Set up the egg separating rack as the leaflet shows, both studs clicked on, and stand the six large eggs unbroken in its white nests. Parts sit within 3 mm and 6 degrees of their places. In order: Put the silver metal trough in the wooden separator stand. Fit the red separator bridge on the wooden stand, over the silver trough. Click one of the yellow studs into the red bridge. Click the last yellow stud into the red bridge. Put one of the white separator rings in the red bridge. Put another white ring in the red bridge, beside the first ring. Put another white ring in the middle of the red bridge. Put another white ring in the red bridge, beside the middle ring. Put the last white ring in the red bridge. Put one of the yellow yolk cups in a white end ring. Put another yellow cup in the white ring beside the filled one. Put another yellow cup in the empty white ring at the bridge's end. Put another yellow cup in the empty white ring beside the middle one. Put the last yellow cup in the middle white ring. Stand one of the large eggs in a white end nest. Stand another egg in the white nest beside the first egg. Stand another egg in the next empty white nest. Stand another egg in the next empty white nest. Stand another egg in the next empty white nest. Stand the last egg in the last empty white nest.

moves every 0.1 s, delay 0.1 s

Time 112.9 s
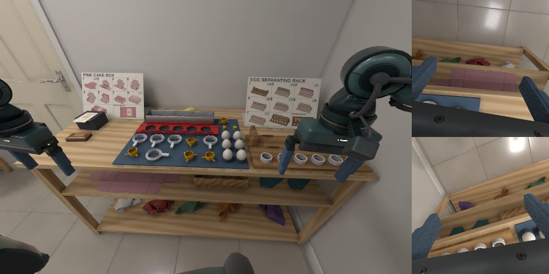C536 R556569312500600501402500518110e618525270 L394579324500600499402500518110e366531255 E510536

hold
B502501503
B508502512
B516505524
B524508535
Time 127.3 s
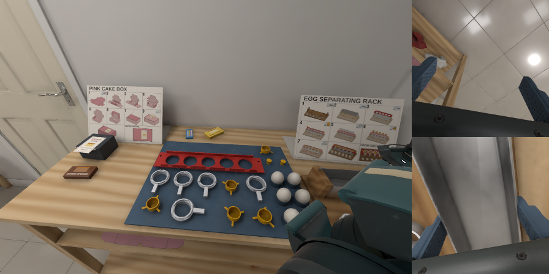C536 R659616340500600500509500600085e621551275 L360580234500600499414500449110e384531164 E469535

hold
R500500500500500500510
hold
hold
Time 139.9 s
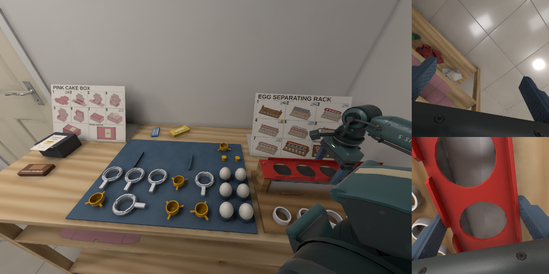C536 R604606347500600500508500600090e621548274 L360579234500600499414500449110e384531164 E469535

hold
hold
R500500500500500500510
hold
hold
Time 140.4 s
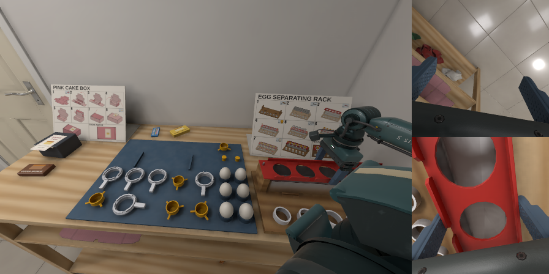C536 R604606347500600500508500600095e621548274 L360579234500600499414500449110e384531164 E469535

hold
R500497500
R500487500e500503499
R495479502500500500460
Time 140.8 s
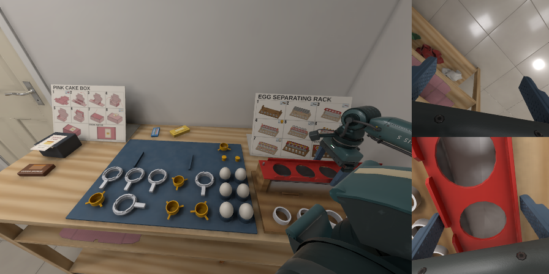C536 R604605347500600500508500600100e621549274 L360579234500600499414500449110e384531164 E469535

R482476509500500500460
R468477516500500499460
R457485522499500497500
R450493525499500496500
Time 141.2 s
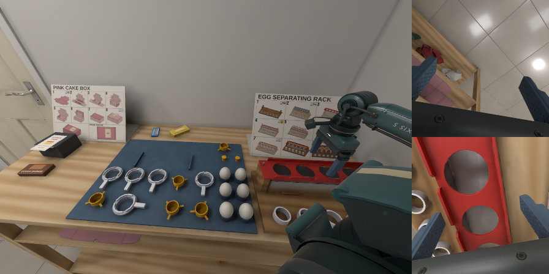C536 R594595352502600500508499600099e620547285 L360579234500600499414500449110e384531164 E469535

R447498527500500495460
R448501526500500495460
R449503526499500495460
R449504526500500495500
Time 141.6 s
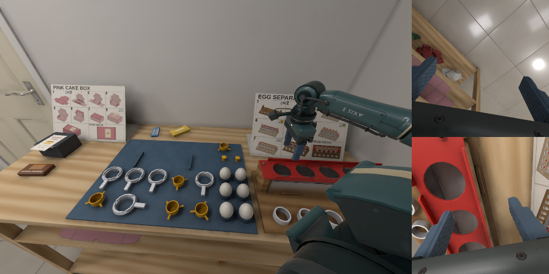C536 R571594364509600499508500600063e610544308 L360579234500600499414500449110e384531164 E469535

R449506526500500496500
R449509526500500496500e459495544 Le500500500
R450514525500500496500
R453518524501500496500
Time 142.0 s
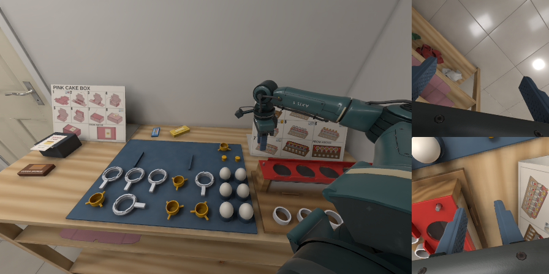C536 R548597375516599498508500600037e592542328 L360579234500600499414500449110e384531164 E469535

R462525519
R472528515
R485525508500500500500
R495518503
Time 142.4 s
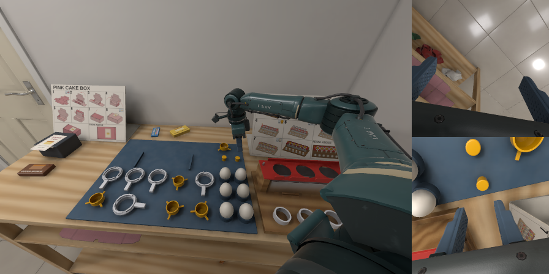C536 R532608383520598498508500600037e578546337 L360580234500600499414500449110e384531164 E469535

R500509501
hold
hold
hold
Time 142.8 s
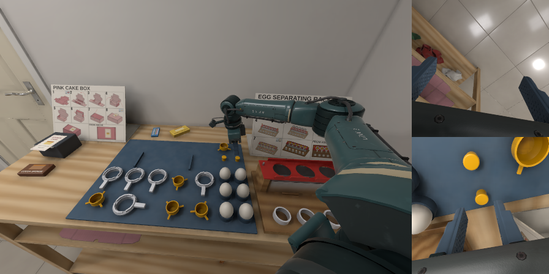C536 R532612384520598498508500600037e578546337 L360580234500600499414500449110e384531164 E469535

hold
R500501500
R504507500
R509514500
R510521500
R508525500
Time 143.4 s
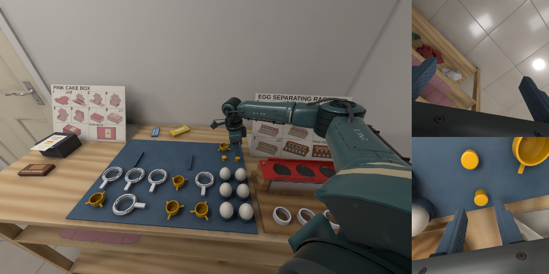C536 R534616384520598498508500600037e579548336 L360580234500600499414500449110e384531164 E469535

R504522500
R501516500
R500509500
R500504500
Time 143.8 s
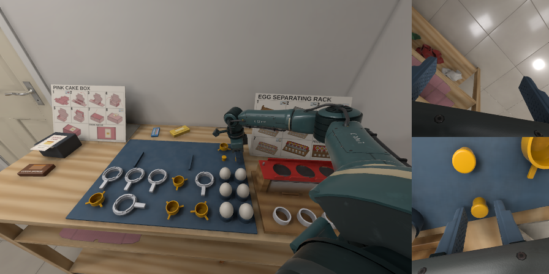C536 R536625384520598498508500600037e578551336 L360580234500600499414500449110e384531164 E469535

hold
hold
R500500500500500500473
hold
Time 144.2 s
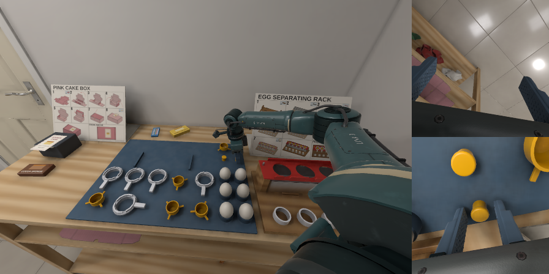C536 R536625384520598498508500600037e578551336 L360580234500600499414500449110e384531164 E469535

hold
hold
hold
hold
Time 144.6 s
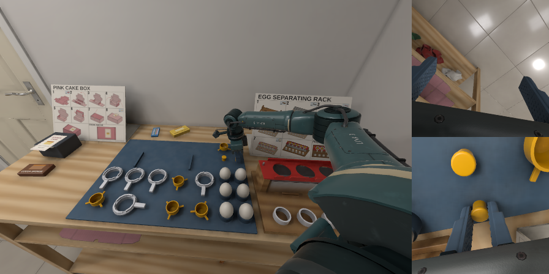C536 R536625384520598498508500600020e578551336 L360580234500600499414500449110e384531164 E469535

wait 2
R501491500
R503480499
R510468497
R521460494
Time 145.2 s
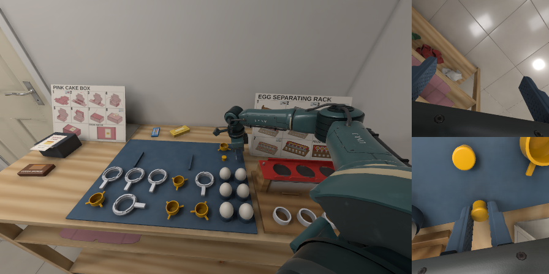C536 R537619383520598499508500600020e582548335 L360580234500600499414500449110e384531164 E469535

R536459490
R549464487
R555471485
R559478484
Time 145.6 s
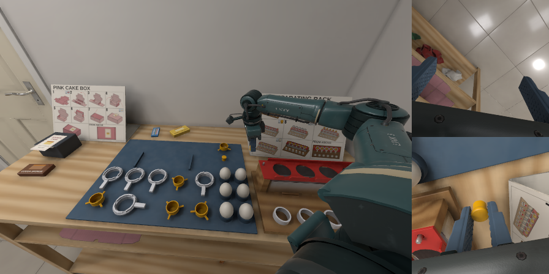C536 R555602379519598499508500600020e598544323 L360580234500600499414500449110e384531164 E469535

R561483483
R562486482
R562488483
R562491483e522504462
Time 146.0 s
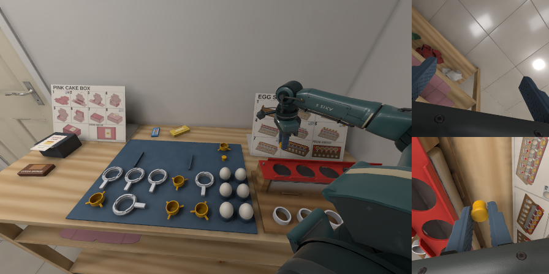C536 R585594370519598498508500600020e612544305 L360580234500600499414500449110e384531164 E469535

R562493483e518507463 Le500503499
R563494483e514507466
R563495483e511506469
R563497483
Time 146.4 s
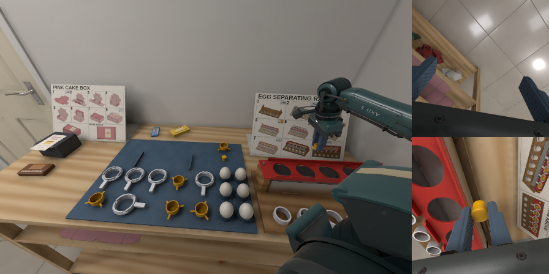C536 R610592363519598498508500600020e618547290 L360579234500600499414500449110e384531164 E469535

R563498483
R563498483
R562498483
R561500483e501501489
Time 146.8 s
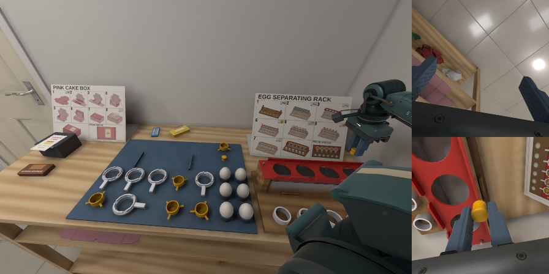C536 R638591355519598498508501600020e620546281 L360579234500600499414500449110e384531164 E469535

R558502484501499499500e501503495
R552504486
R536507491
R521509496
